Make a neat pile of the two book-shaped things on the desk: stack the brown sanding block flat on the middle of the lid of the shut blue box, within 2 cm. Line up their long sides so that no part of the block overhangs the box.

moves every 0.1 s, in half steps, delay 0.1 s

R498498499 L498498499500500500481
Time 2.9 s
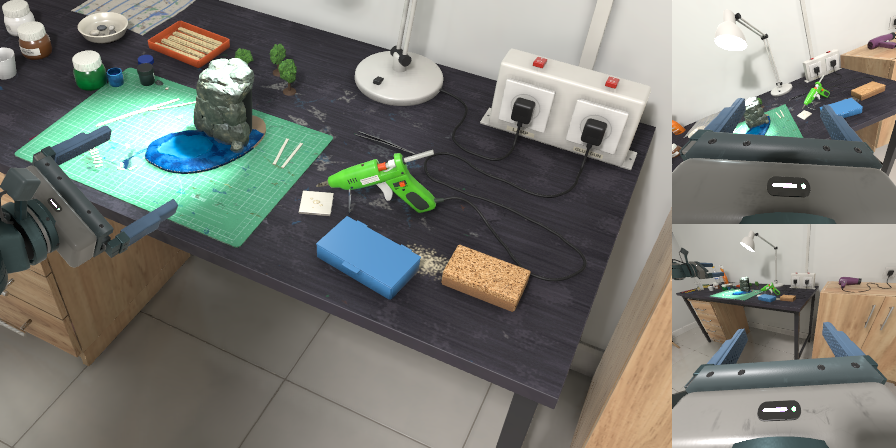C545 R544652235504510599600497496110e453629173 L447642414564507577569540439110e323625363

L506498502504506501500
L518500501510516503500
L536500504517532507500
R498496501 L553502504524548511500
L563504505529558516500
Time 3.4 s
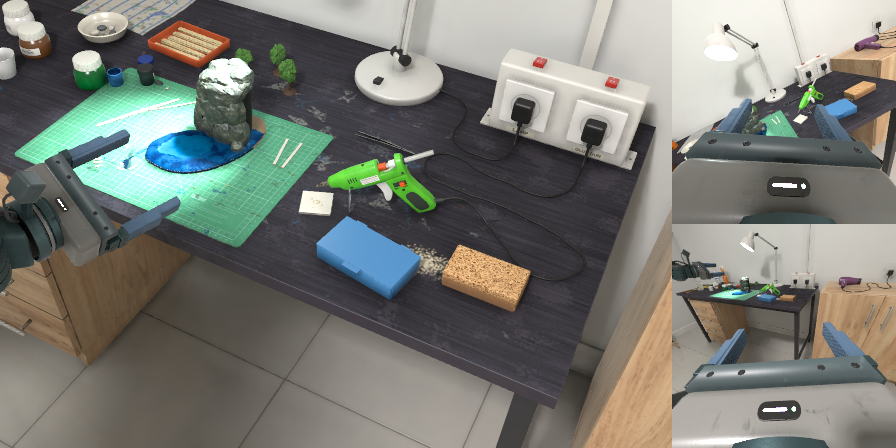C545 R544652234504510599600497496110e453629173 L451642414573504569560546434091e323624366

L569508505530562521500
L576510504529562524500
L584512504527562528500
L574512504522550525500
L551508504514532518500
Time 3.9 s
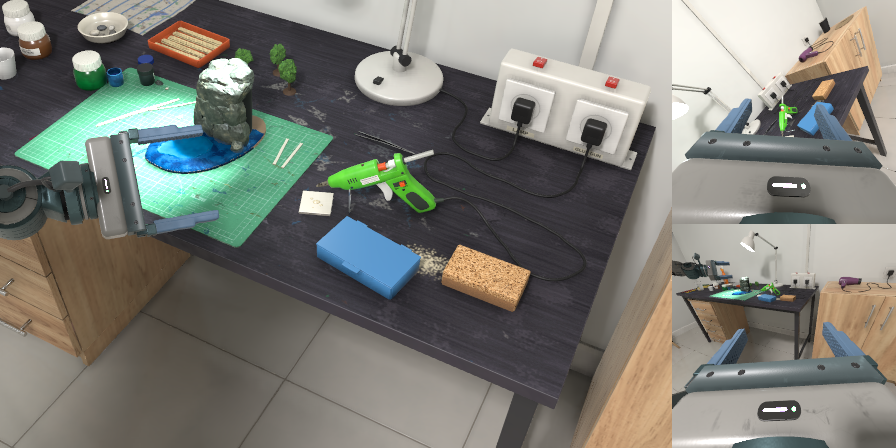C545 R544651235504510599600497496110e453629173 L468645415595508529516568429091e328616389

L531506502506516510500
L520502503502510507500
L520502503502508507500
R498498499 L520504503502508507500
L522506504502508507500
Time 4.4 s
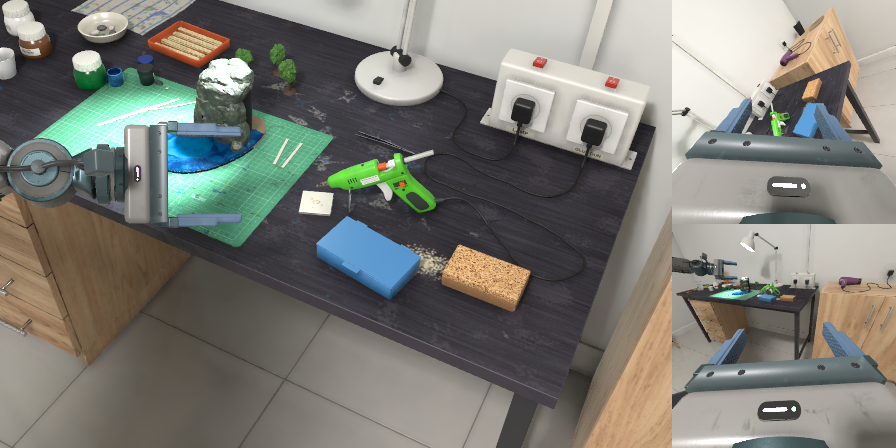C545 R543651235504510599600497496110e453629173 L476646416597515517501572431091e335616395

L520504503502508507500
L520498501503510505500
L521498500503510505500
L526502503502508507500
L553514511500510516500
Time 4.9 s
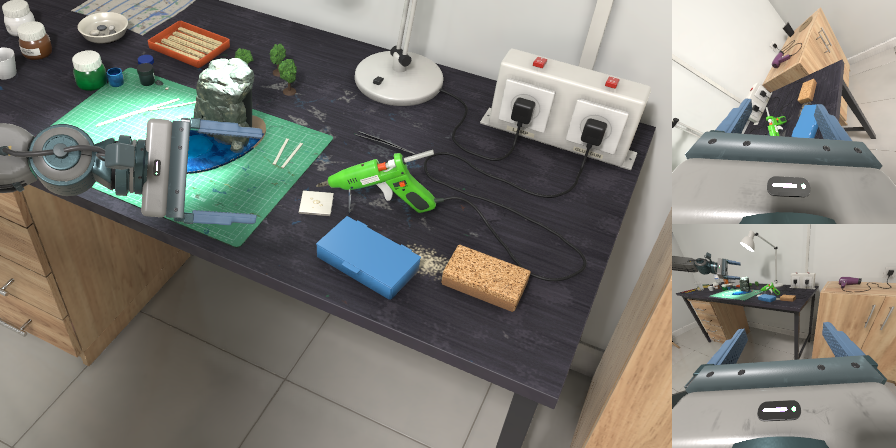C545 R544651235504510599600497496110e453629173 L481647417598519510493574433091e339617397

L584522519497512526500
L609530526495508534500
L617534528490504537500
L615534526484498537500
L612534523481494538500
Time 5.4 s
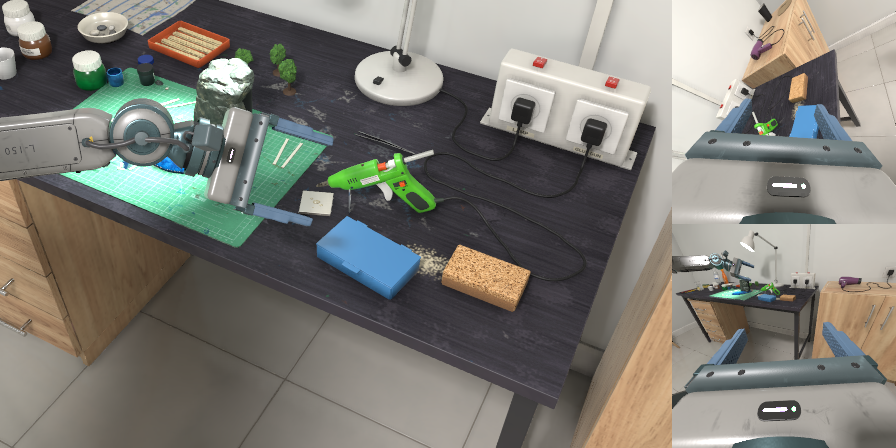C545 R544652235504510599600497496110e453629173 L502654421592539503474567430091e361628395

L609538520477490539500
L609542520474488541500
L607546517469486543500
L606550515466484547500
L597554510463482550500
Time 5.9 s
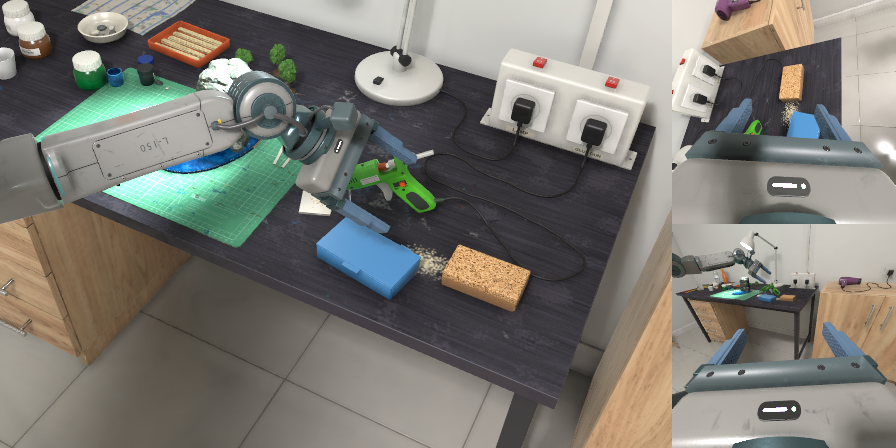C545 R544652235504510599600497496110e452629173 L527664426576565499463541417091e399633389

L584552504461482551500
L560540500465484544500
L536526496472488534500
L514514495484494520500
hold
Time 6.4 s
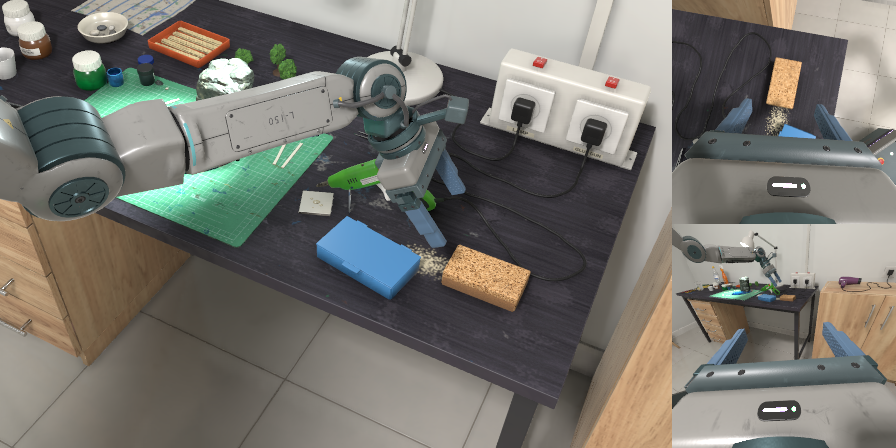C545 R544652235504510599600497496110e452629172 L543674427551585485466504406091e438615388

hold
hold
hold
hold
hold
hold
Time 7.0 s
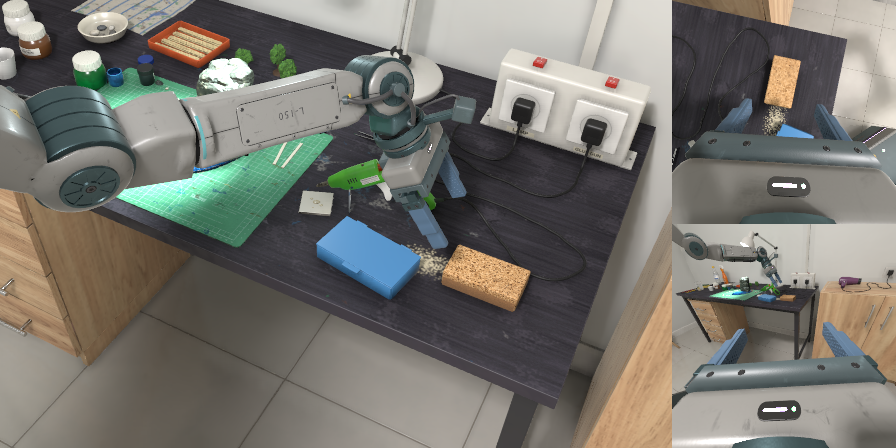C545 R544652235504510599600497496110e452629172 L543674427550586485466503406091e439615388

L496494501
hold
hold
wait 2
R498498499 L498496499
R498502499
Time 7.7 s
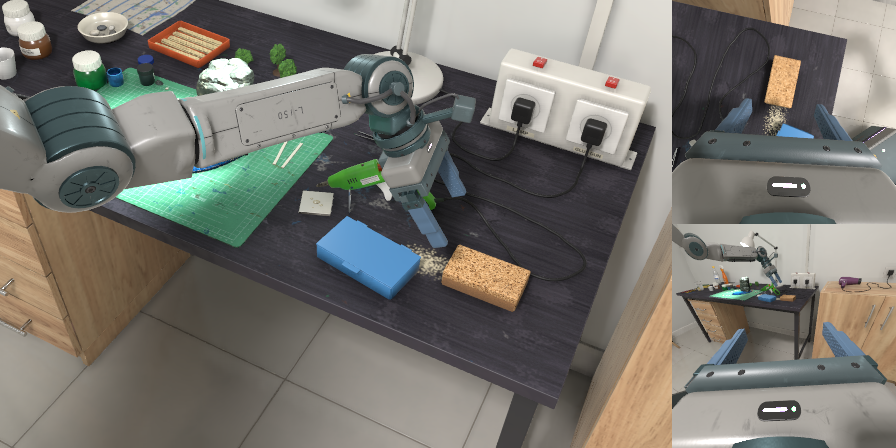C545 R544652235504510599600497496110e452629173 L543674427550586485466503406091e439615388

R498508499e503512503 Le504508501
R498514499e503518503 Le501516502
R498518499e502524501 Le501522502
R498520499e501526502 Le501524502
R498526501e503530503 Le501526504
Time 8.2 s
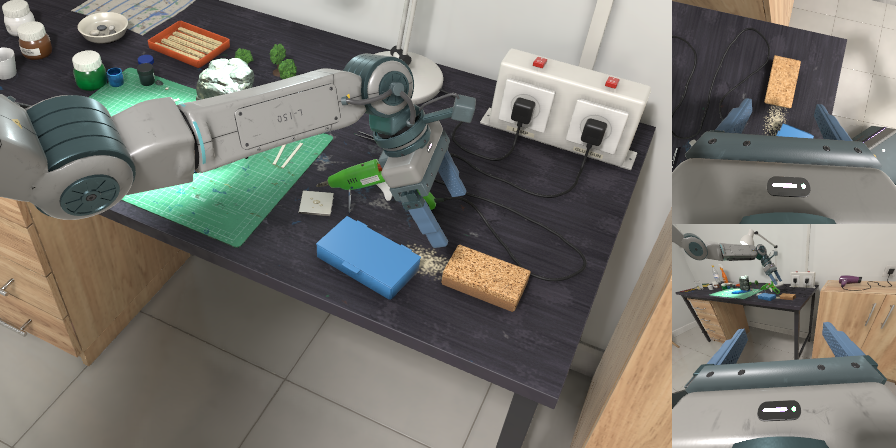C545 R544655235504510599600497496110e452632173 L543674427550586485466503406091e438617388

R498530501e503534503 Le501530504
R498534501e503538503 Le501534504
R498536499e503542503 L498496501e501538504
R498540499e503546503 Le500540506
R498544499e503548503 L498494499e502540507
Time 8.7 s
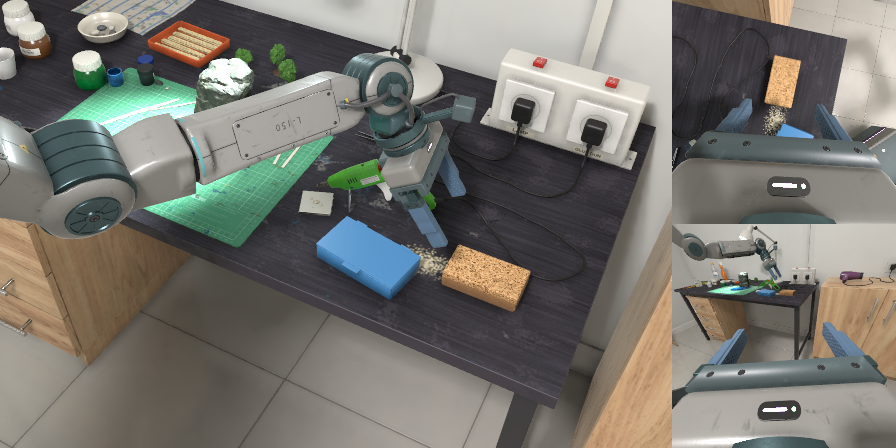C545 R544663235504510599600497496110e452640173 L543674427550586485466503406091e437625389

R498546499e503550503 Le503540505
R498548499e503550505 Le505540505
R498550499e503550505 Le505540505
R498552501e503552505 Le507538506
R498552501e503552505 Le507538506
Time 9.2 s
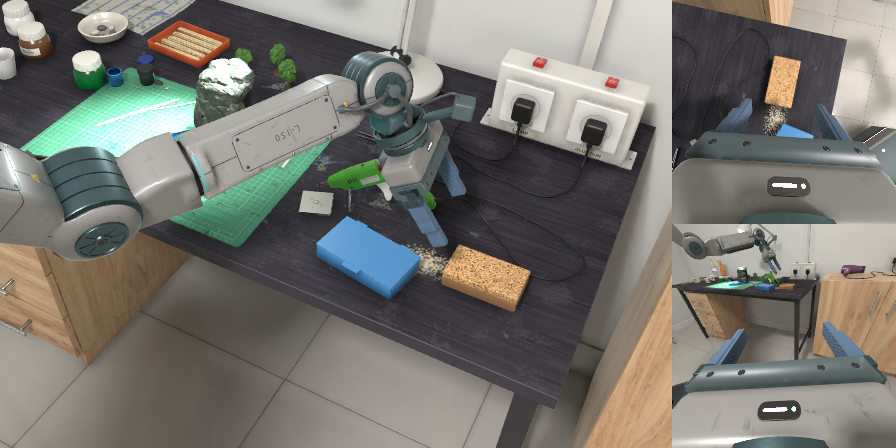C545 R544674235504510599600497496110e452650173 L543673427550586485466503406091e437635391

R498552499e503552505 Le509538507
R498552499e503552505 Le509538507
R498550499e503552503 Le509536507
R498548499e503550503 Le511536507
R498546499e503550503 Le511534507
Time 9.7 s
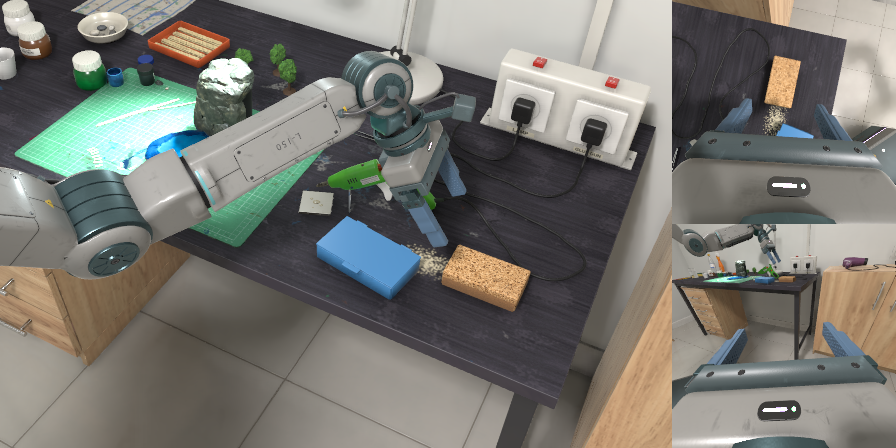C545 R544686235504510599600497496110e453662173 L543673427550586485466503406091e438644392

R498546499e503550503 Le511534507
R498544499e501550502 L498498499e511534507
R498542499e502550501 Le513534506
R498540499e502550499 Le513534506
R498536499e501548498 L498498499e513532506
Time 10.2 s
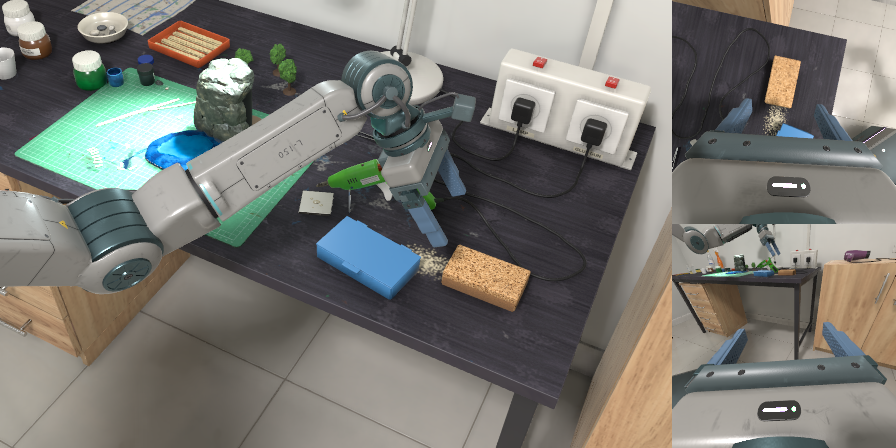C545 R544697235504510599600497496110e453673173 L543674427550586485466503406091e439653394

R498532499e502542501 Le513526506
R498528501e502534501 Le512520503
R498524501e503528503 Le510516503
R498520501e503524503 Le508512502
R498516499e503518503
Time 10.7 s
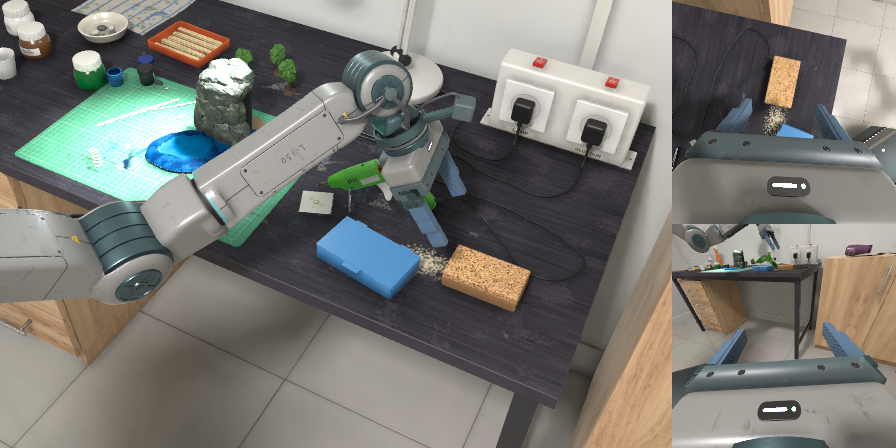C545 R544704235504510599600497496110e452682172 L543674427550586485466503406091e441659396

R498510499e503514503 L498500499
R498506499
hold
hold
L498498501
hold
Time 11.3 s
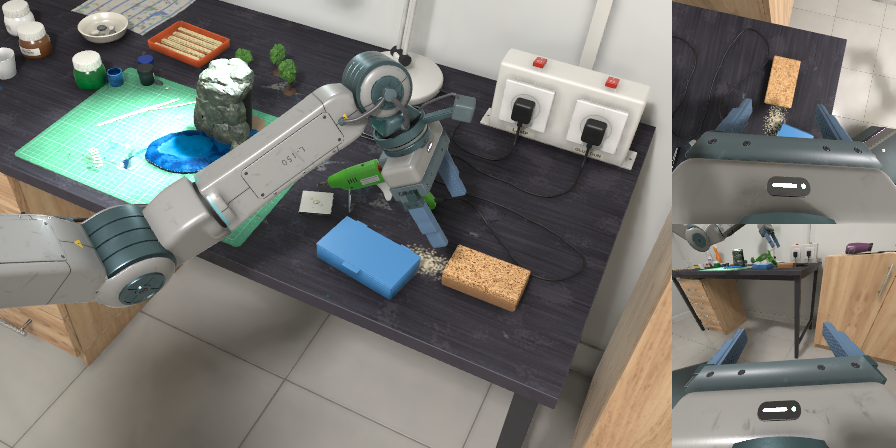C545 R544706235504510599600497496110e452684172 L543674427550586485466503406091e441661396

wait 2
L513510497499504502500
L528528495499510504500
L548552490496516505500
L557570489496520505500
L549570487497518503500
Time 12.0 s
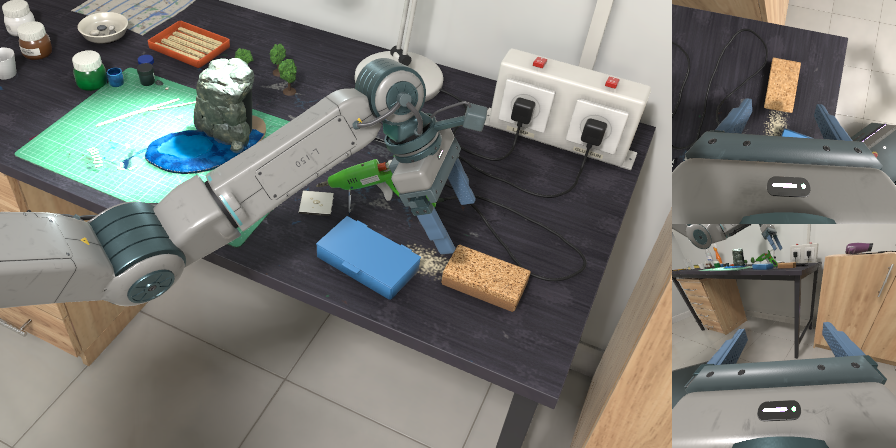C545 R544706235504510599600497496110e452684172 L547678427547586482461502408091e446657394

L535558485
L515534490
hold
hold
hold
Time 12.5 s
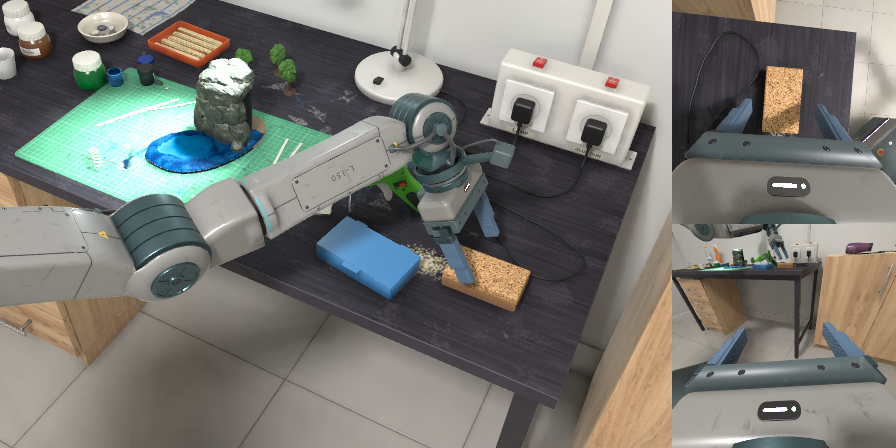C545 R544706235504510599600497496110e452684172 L555690424544587477454500411091e453652391

hold
L504510499
L509522498
L514534494500502500500
L515540492
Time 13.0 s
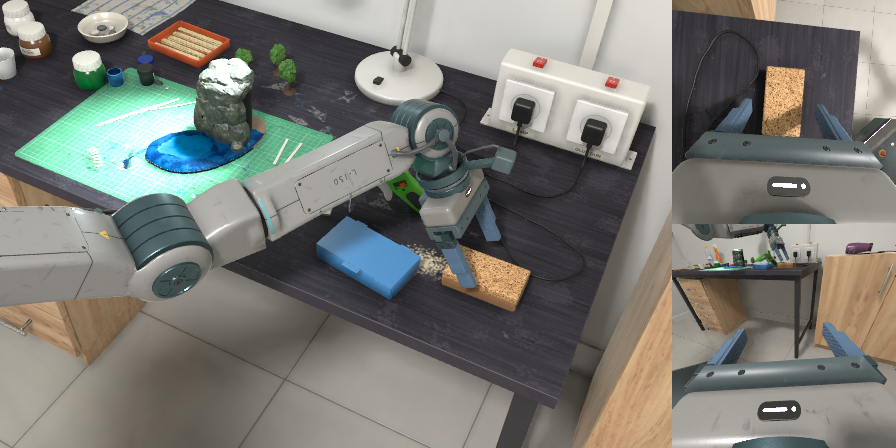C545 R544706235504510599600497496110e452684172 L556693424544587477454500411091e454651391

L513538491
L510530492
L505516495
hold
hold
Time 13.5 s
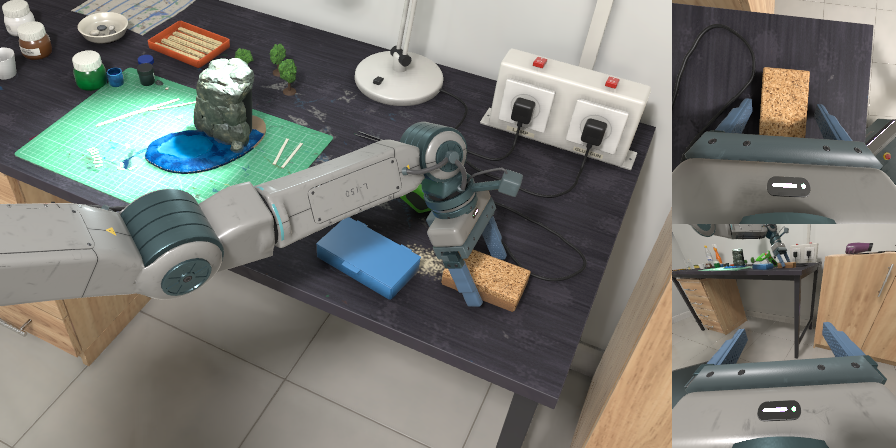C545 R544707235504510599600497496110e452684172 L559700423544587476453500412091e457648389

hold
L496496499501500498460
L496498499500500500460
L496498499500500500460
hold
L498496499500500500460
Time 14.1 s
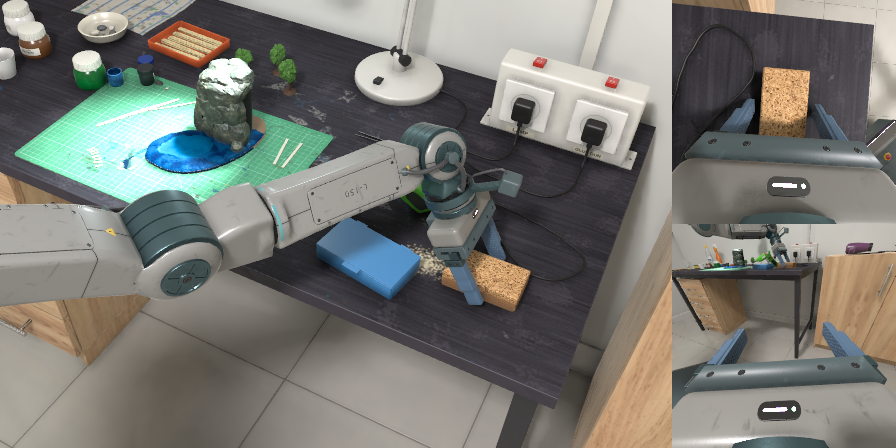C545 R544707235504510599600497496110e452684172 L559700423544587476453500412072e457648389

L498496499500500500460
L498496499500500500490
L498496499500500500490
L496486501501500498490
L494466500
L481442503500504500500
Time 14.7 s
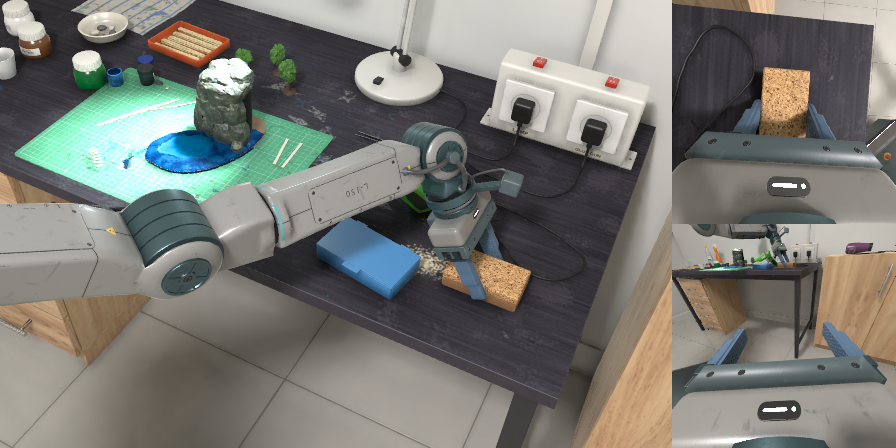C545 R544707235504510599600497496110e452684172 L559699423544587477453500412061e457648389

L461420506500508500500
L434418513500512500500
L410432517498512499500
L392458522498514499500
L382482523498514501500
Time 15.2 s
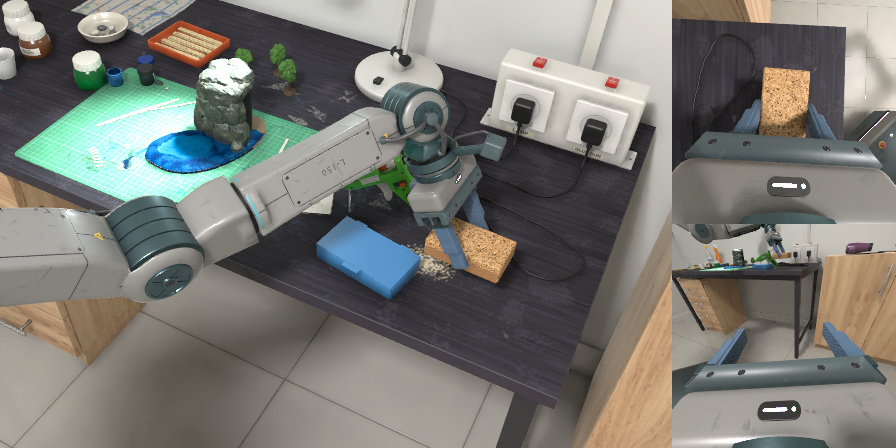C545 R544707235504510599600497496110e452684172 L547684425543587474447501415061e445657395

L379502525499514502500
L380516523499514502500
L393524520500512500500
L414526518498508499500
L443520511
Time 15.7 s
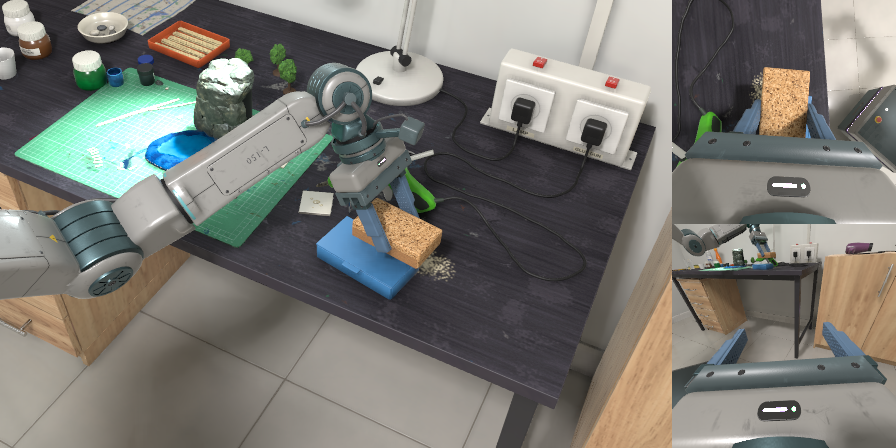C545 R544706235504510599600497496110e452684172 L524685430540587470440500420061e427665403

L469510506
L487502501500502500500
L496498499
hold
hold
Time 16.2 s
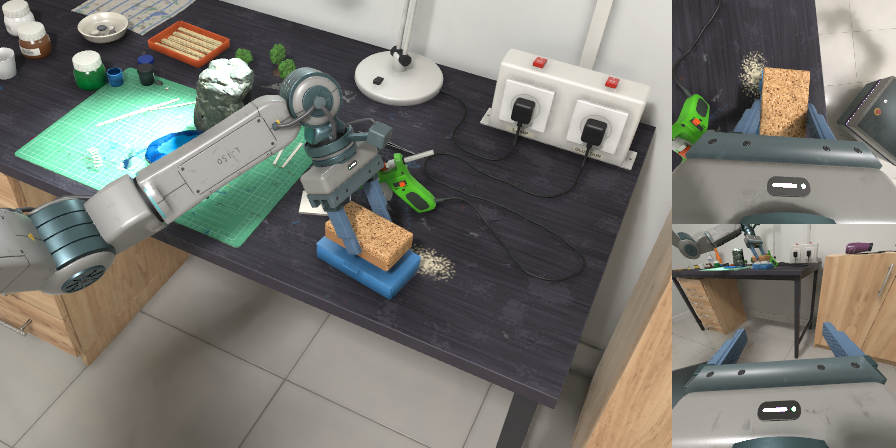C545 R544707235504510599600497496110e452684173 L517688431539587469438500422061e420667405

L499508502
L499518502499498502500
L499522502
L500516500
L500510500
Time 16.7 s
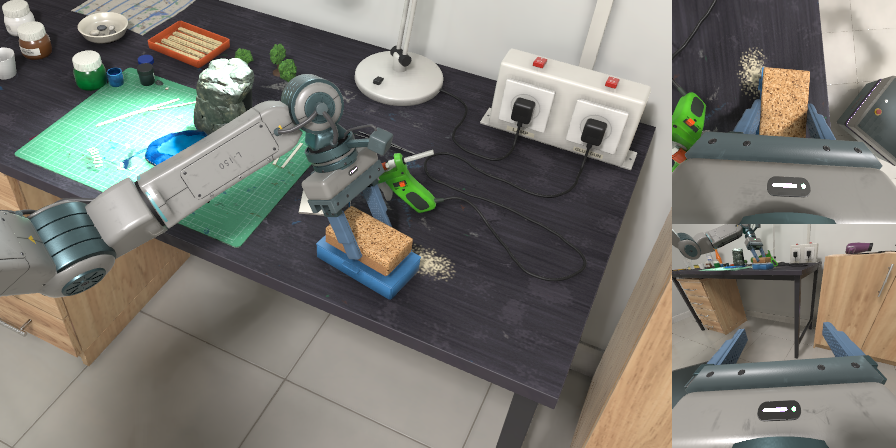C545 R544707235504510599600497496110e452684173 L517691431539587469439499421061e420668405

L498506499
L498504499
hold
hold
L498500499500500500527
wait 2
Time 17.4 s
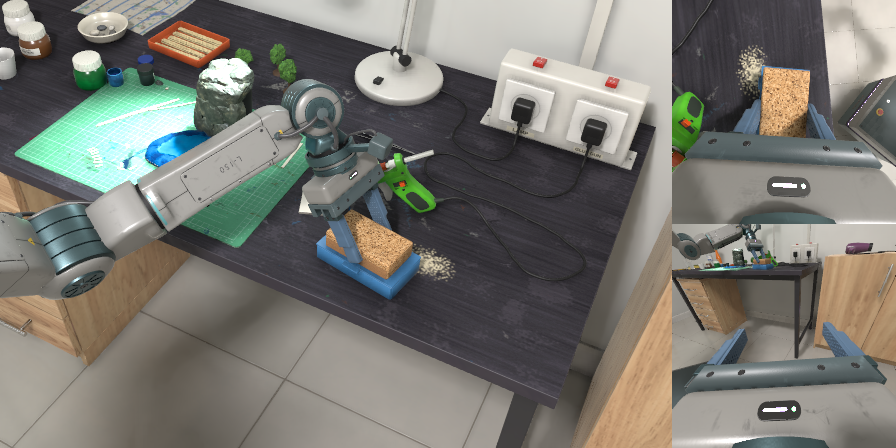C545 R544706235504510599600497496110e452684173 L517693431539587469439500421061e420668404

hold
hold
hold
L495486503
L490470506
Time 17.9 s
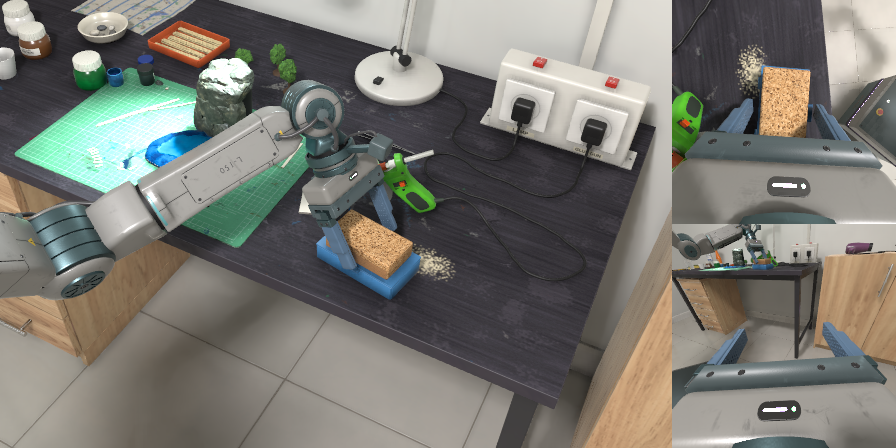C545 R544706235504510599600497496110e452684173 L517693432539587469439499421088e420668404

L479448515
L469426523
L458410532
L450406538
L450416538
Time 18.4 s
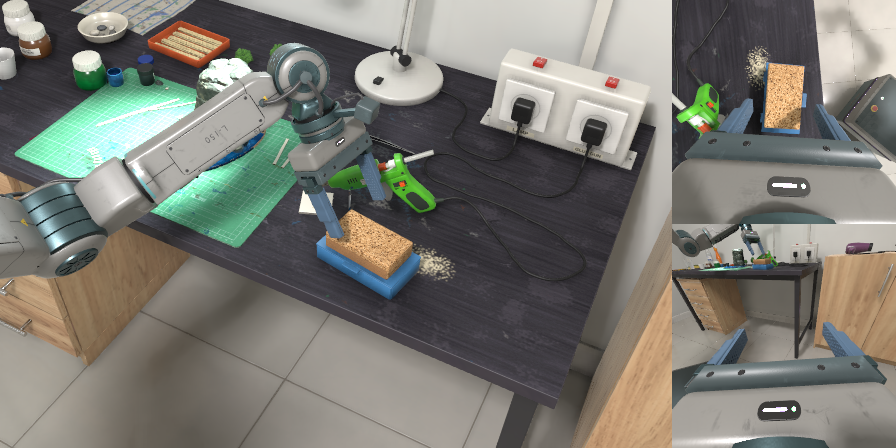C545 R544706235504510599600497496110e452684173 L511679436539587469439500421088e417664410

L458436532
L471458521
L485478510
hold
hold
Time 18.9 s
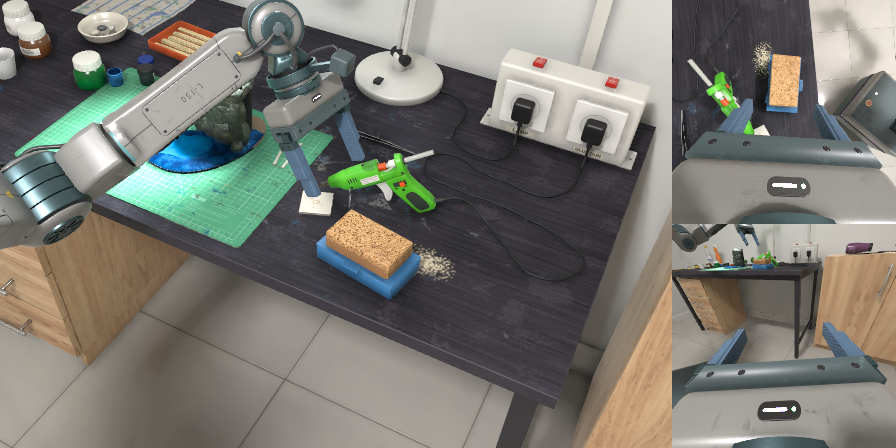C545 R544706235504510599600497496110e452684173 L504669442539587469439500421088e412658417

hold
hold
hold
L499496498
hold
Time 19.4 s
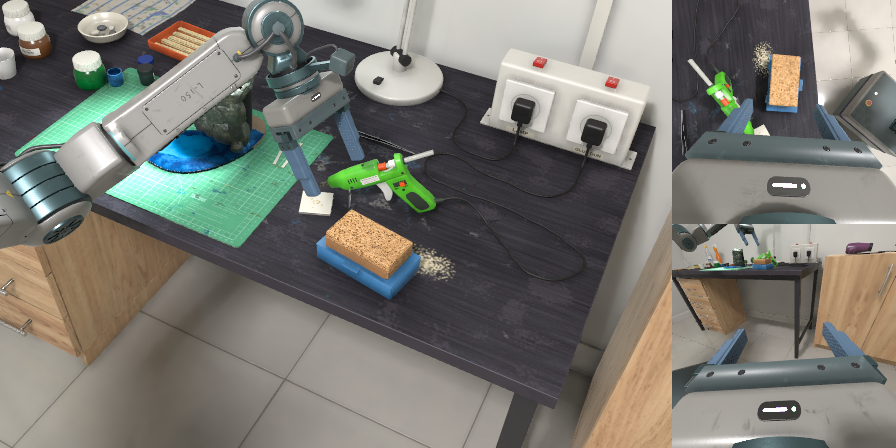C545 R544706235504510599600497496110e452684173 L504669442539587469439499421088e412658417

hold
L499498498
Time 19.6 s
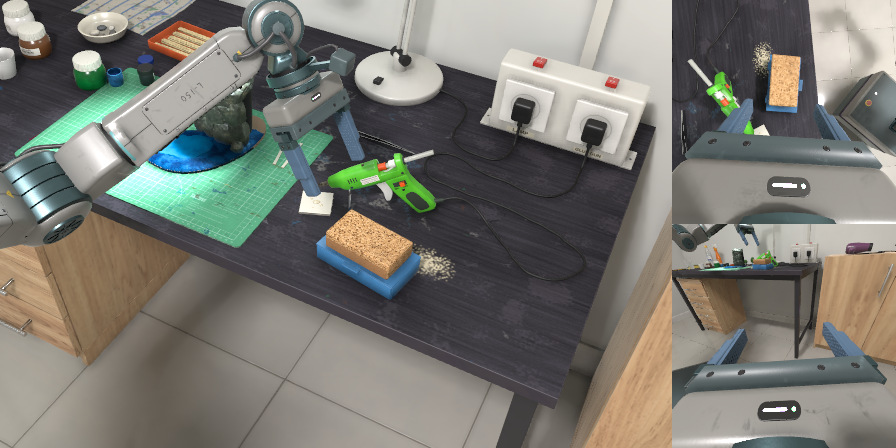C545 R544706235504510599600497496110e452684173 L504668442539587469439499421088e412658417

done
